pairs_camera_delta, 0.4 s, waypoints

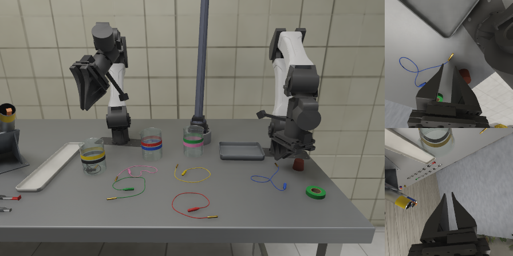R -306 -62 759, -35 80 -49, 89 12 -43, 14. L 275 88 830, 0 93 38, 91 -16 38, 24. Camera 1260, 0 -94 -34

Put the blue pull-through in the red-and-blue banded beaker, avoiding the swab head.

R: position x=+0 y=+0 z=+0 | L: position x=+0 y=+16 z=+23 rotation rx=+0.4 ry=+0.0 rz=-0.1
